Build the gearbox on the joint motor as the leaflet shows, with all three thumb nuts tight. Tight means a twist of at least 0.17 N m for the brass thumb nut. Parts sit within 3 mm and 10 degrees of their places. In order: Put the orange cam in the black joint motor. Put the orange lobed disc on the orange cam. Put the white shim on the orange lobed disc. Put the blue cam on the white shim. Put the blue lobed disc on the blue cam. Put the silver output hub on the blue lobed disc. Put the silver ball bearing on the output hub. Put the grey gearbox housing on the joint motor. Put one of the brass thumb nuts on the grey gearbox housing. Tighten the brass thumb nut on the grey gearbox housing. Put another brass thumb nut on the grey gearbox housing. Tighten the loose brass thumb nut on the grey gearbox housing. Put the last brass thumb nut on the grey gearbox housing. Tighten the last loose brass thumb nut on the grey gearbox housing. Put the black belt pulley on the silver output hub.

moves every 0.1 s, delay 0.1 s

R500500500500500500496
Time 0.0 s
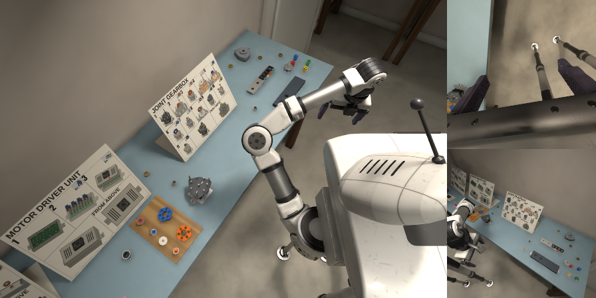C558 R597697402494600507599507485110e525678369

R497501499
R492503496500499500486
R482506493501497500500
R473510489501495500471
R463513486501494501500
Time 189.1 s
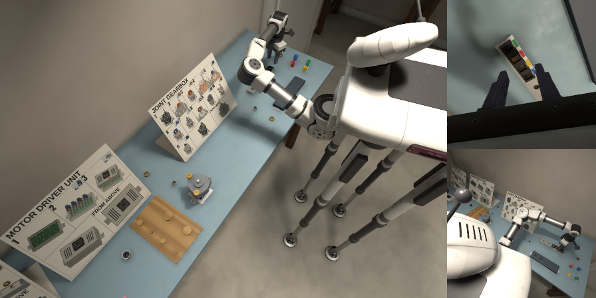C558 R564755550501600499559499419041e529698470

R523504552501497501500
R523503550501497501500
R521504546501497500500
R517505539501497500500
R513509532501498500500
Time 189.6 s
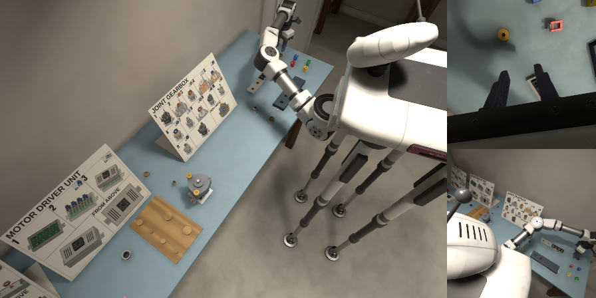C558 R575757575500600499563499423040e549703491

R510516523
R506523516501499500500
R502522509
R500517504
R499509500
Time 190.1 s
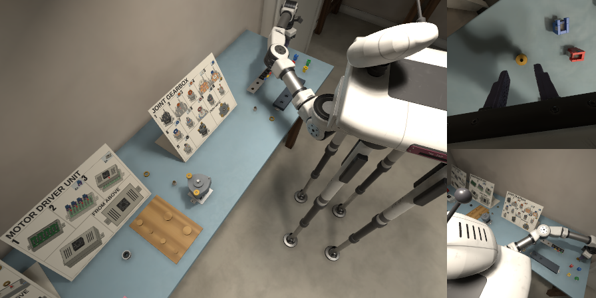C558 R579766584500600499565499424040e555709497

hold
hold
hold
R501506500
R501513500
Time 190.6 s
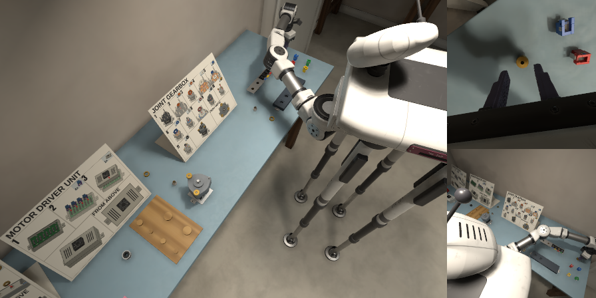C558 R579768584500600500565500424040e555710497

R500520499
R500521499
R500520499
R500516500
R500509500
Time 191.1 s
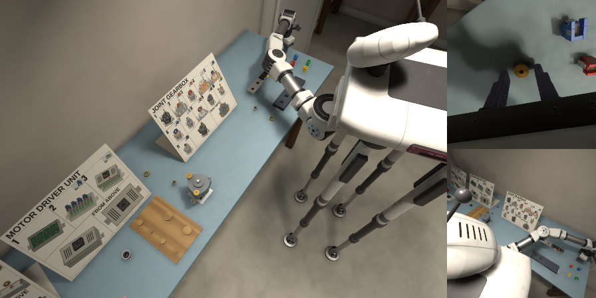C558 R579778583500600500565500424040e554714497

hold
hold
R500500500499500500475
hold
hold
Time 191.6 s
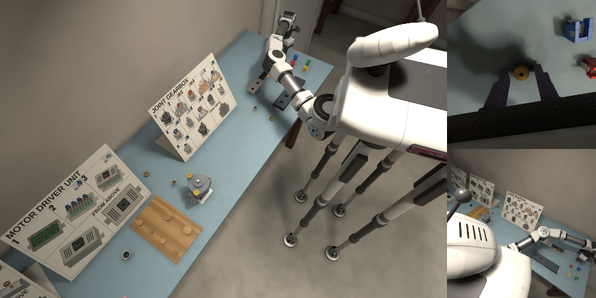C558 R580779583500600499565499424040e554715498

hold
hold
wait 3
R500494500500500500490
R500488500
R500478500
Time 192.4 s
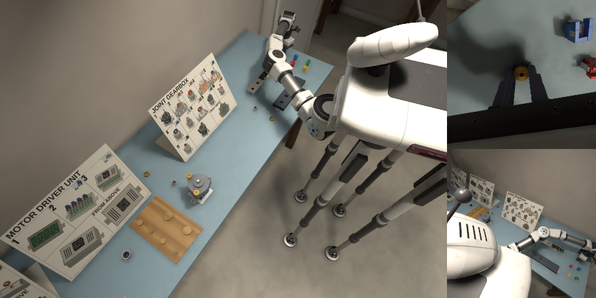C558 R579777583500600499565499424022e554714498

R500471500
R500466500
R501468500
R500475500
R500484500
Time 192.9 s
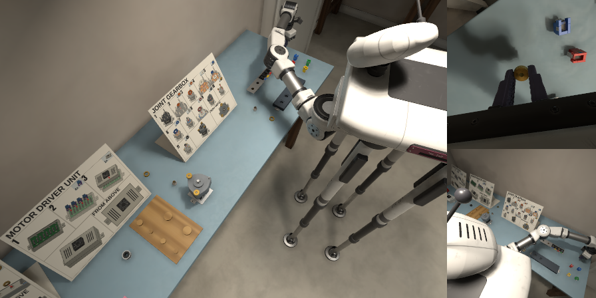C558 R579763584500600499565499424022e556707497

R500492500
hold
hold
hold
R496500491500494500500
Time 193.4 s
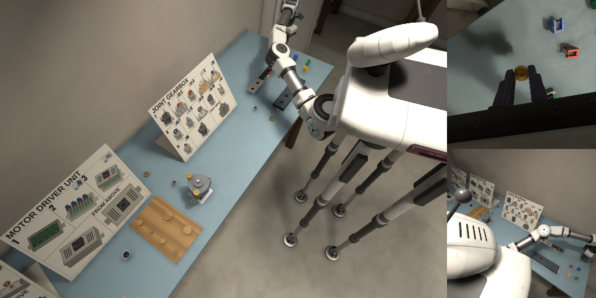C558 R579760584500600499565499424022e557706497

R491499481500488500500
R484496467501479500500
R480495456500471500500
R477494449500467499500
R476495446499465499500
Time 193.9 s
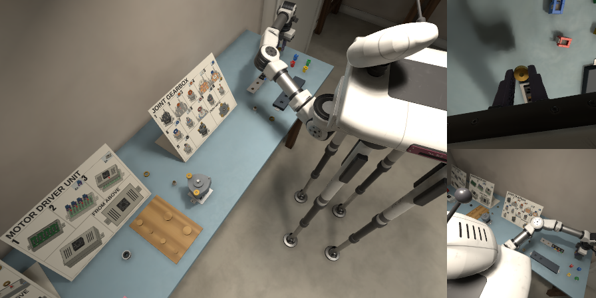C558 R572758566500600500589500454022e539700482

R475495446499465499500e462490453
R475495446499465499500e465496453
R475495446499465499500e466504451
R475495446499464500500e472500450
R475495446499464500500e477496448
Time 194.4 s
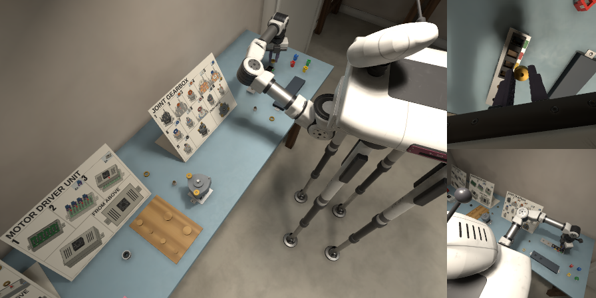C558 R560755539500600500599500515022e522697457

R475494446499465500500e478502447
R475494446499465499500e482502445
R475495447499465499500e487497441
R475495447499465500500e493493441
R475494446499465500500e493505441
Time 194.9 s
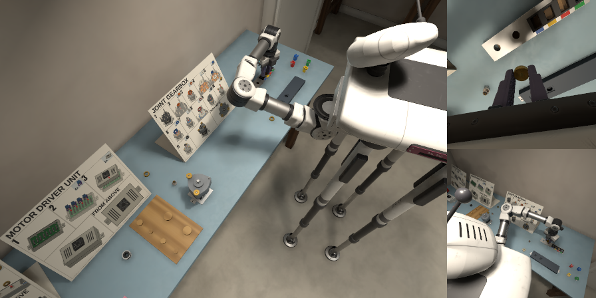C558 R547752512500600500572500569022e514696428

R475494446499465499500e496508440
R474495446499464499500e503502438
R475494447499464500500e510494436
R475494446499465500500
R475494447499465500500
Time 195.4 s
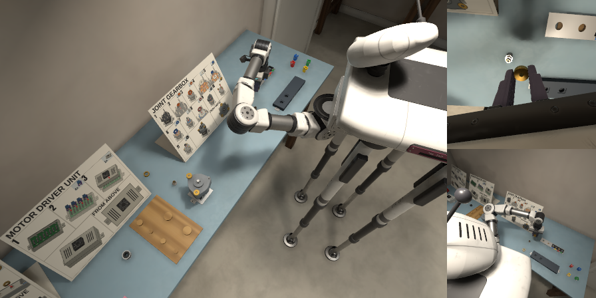C558 R537750487501600500524500597022e515697403

R475495447499465500500
R475494447499465500500
R475494446500465500500
R475494446500465500500e535500449
R475494447499466500500
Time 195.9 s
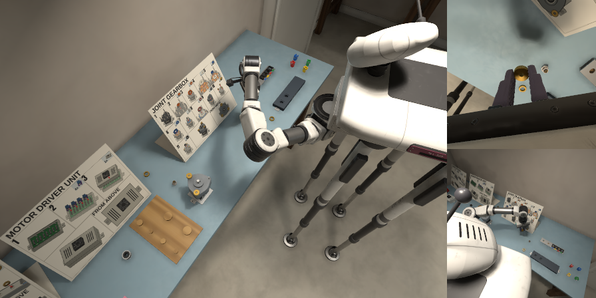C558 R523747457501600500457500590022e533693367

R475494447499466499500
R475495447499465499500
R475495446499465500500
R475494446499465500500
R475494447499466500500e533497479
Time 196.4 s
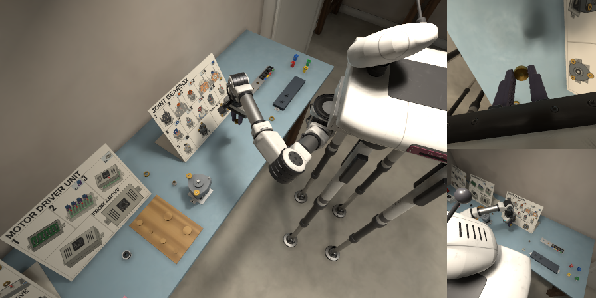C558 R512744432502600500416501554022e548692353

R476494447499466500500e530498483
R476495447499465501500e528497486
R475494446499465501500e524497489
R475494447499465500500e515508489
R475494447499465500500e510510491
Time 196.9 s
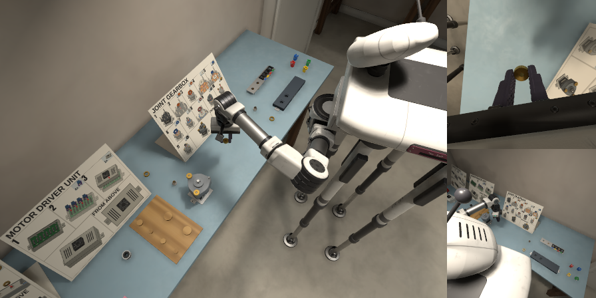C558 R499741402502600500401502489022e565692344

R475495447500466500500
R476494448499467500500
R480496454499470500500
R483500463499475501500
R486508472499482501500
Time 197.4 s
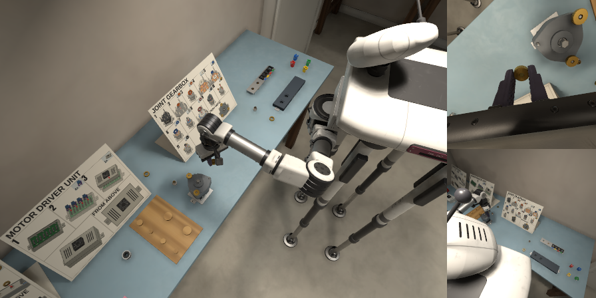C558 R489739380502600500419502442022e568692342

R490516479499487500500
R494522488500492500500
R498524495
R499516499
hold
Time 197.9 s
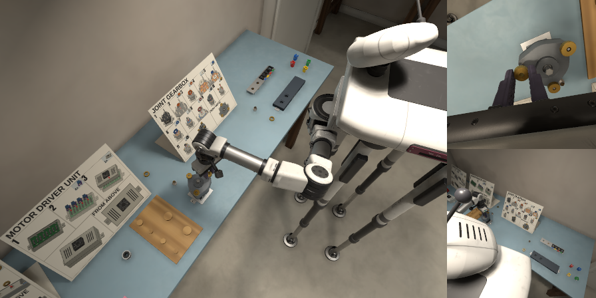C558 R485748372502600500430501429022e568695341

hold
hold
R500505500
R499510500
R499512500
R500510500
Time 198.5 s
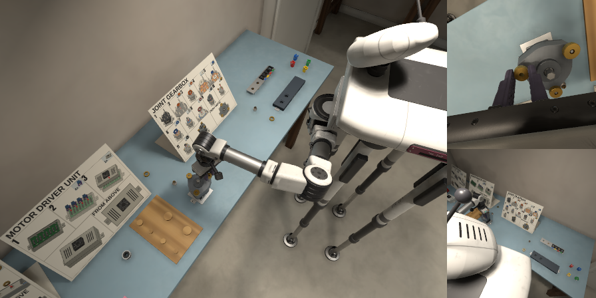C558 R485751372502600500429501429022e568696340

R501507500
hold
hold
R501502501500521499500e498510497
R501502501500543499500
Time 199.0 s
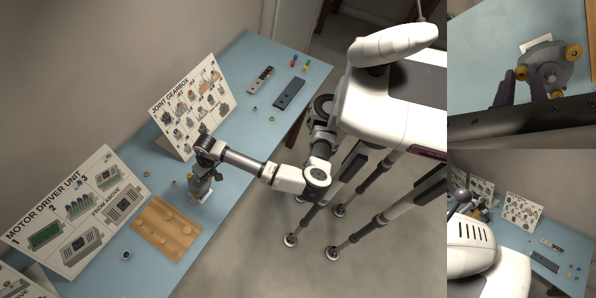C558 R485753372501600500423501436022e568698340

R501502501501555499500
R501502501501557499500
R501502501501557499500
R501502501501557499500
R501502501501557499500
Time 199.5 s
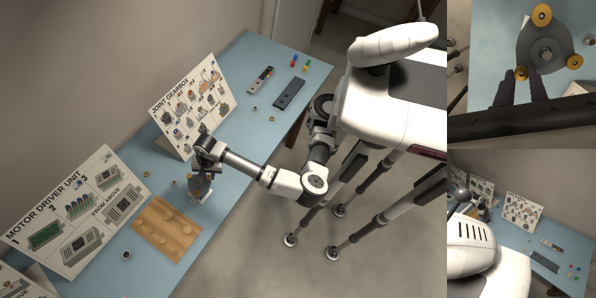C558 R485753372501600500404501527022e567705338

R501502501501557499500
R501502501500557499500
R501502501500557499500
R501502501500557499500e501499500
R501502501501557499500
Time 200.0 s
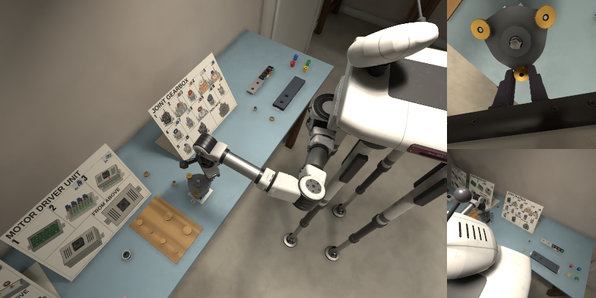C558 R485753372501600500470501595022e566709338

R501502500501556499500
R501501501500556499500e498504500
R501501501500557499500e501494501
R501501501500557499500
R501501500500557499500
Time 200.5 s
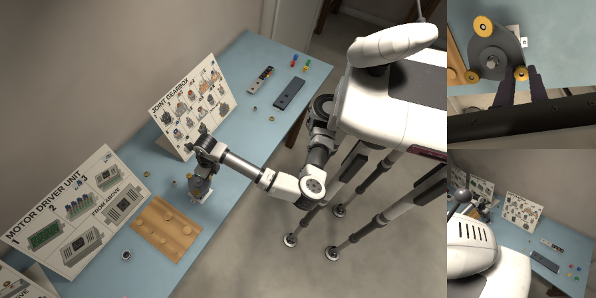C558 R485753372501600500555500584022e566708338

R501501500500557499500e497505500
R501501500500557499500e500495501
R501501500500557499500
R501501500500556499500
R501501500500556499500
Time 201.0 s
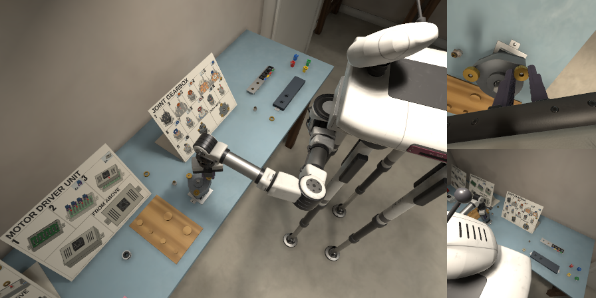C558 R485753372501600500600499500022e566708338

R501501500500556499500e501494501
R501501500500556499500
R501501500500556499500
R501501500500556498500
R501501500500556499500
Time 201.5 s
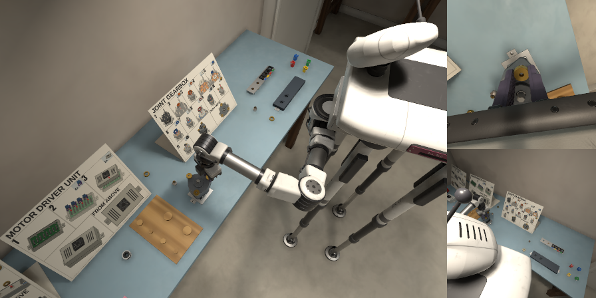C558 R485753372501600500547500412022e566711337

R501501500500553499514
R501501500500535499507
hold
hold
hold
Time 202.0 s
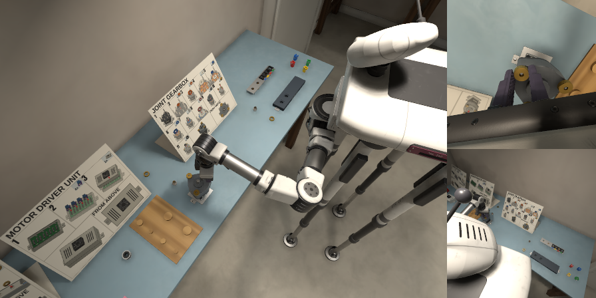C558 R485753372502600500498500400029e565713337

hold
R500500500500496500500
R499500501500477500500e503483502
R500500500499456500500e506470504
R500499499499443500500
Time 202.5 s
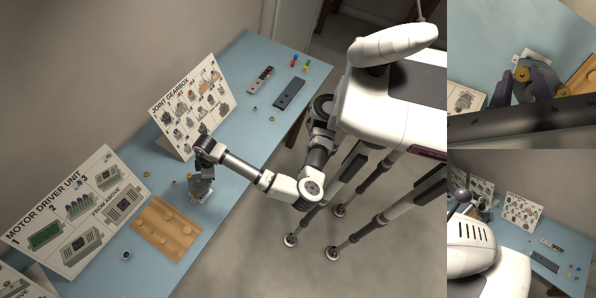C558 R485754372502600500519500402029e565711337

R500500500500441501500
R499500500500441501500
R500500500500441500500e500493502
R500500500499441500500
R500500500499441500500
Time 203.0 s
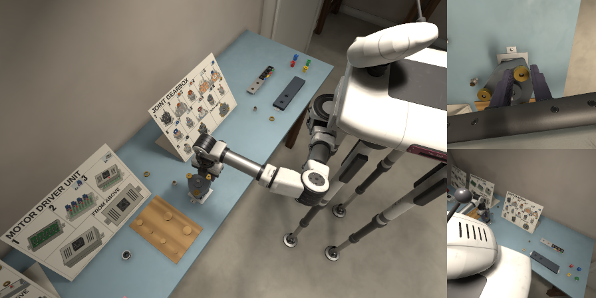C558 R485754372502600500597498476029e567701339

R500499500500441500500
R500499500500441501500
R500500500500441501500e502492502
R500500500499441500500e501497501
R501501500500441500500e498505499
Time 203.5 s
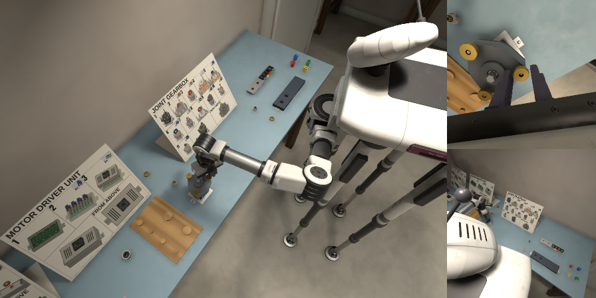C558 R485753372502600500577499564029e568696341

R500501500500441500500
R500500500499441501500e500502499
R500499500499441500500e500502499
R500500500500441500500
R500500500500441500500e500501500
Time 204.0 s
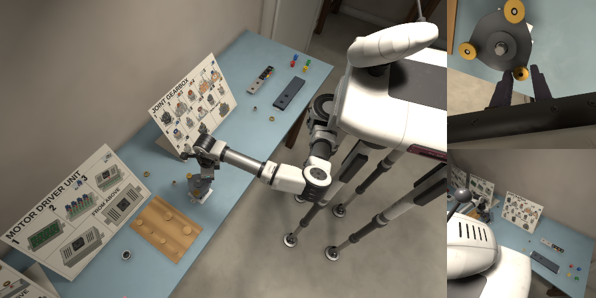C558 R485754372502600500474500596029e568696340

R500500500499441500500e500501500
R500501500499441500500e500500500
R500499500499441501500e500501499
R500500500499441501500
R500500500500441500500e500501500
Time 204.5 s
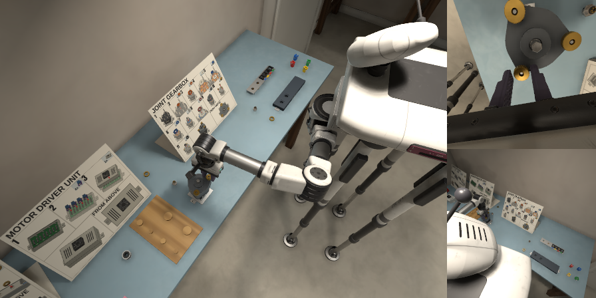C558 R485753372502600500407501536029e568697340

R500500500500441500500e499501500
R500501500500441500500
R500500500499445500500
R500500500499464500500
hold
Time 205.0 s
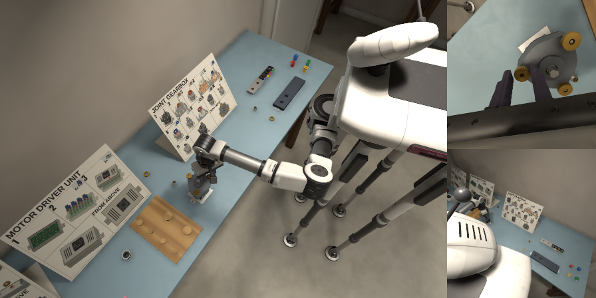C558 R485753372502600499421501439029e568693342

R500500500
R500500500500500500486
hold
hold
R501500500
hold
